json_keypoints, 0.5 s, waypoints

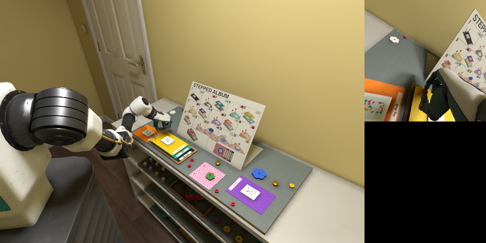R 583 -336 865, 0 0 -100, 43 -91 0, 4, tips 17 33 107, 18 59 108, 6 45 66, -10 41 59, -21 41 53. Base. Camera -392 -430 1558, 83 -1 -56, -6 -99 -8
{"arm": {"points": [583.2, -335.9, 985.1, 578.0, -325.6, 865.0, 588.3, -347.4, 865.1], "thumb": [16.8, 32.7, 106.8], "index": [18.2, 59.0, 107.6], "middle": [6.2, 44.7, 65.6], "ring": [-9.7, 41.4, 58.7], "little": [-21.4, 40.9, 53.2]}, "base": [0.0, 0.0, 0.000]}

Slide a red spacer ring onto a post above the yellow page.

{"arm": {"points": [583.2, -335.7, 972.2, 578.9, -327.1, 852.2, 587.5, -345.4, 852.2], "thumb": [17.5, 34.5, 105.4], "index": [18.7, 55.1, 105.7], "middle": [6.2, 44.8, 65.7], "ring": [-10.0, 41.0, 59.3], "little": [-21.0, 40.9, 53.2]}, "base": [0.1, 0.0, 0.000]}
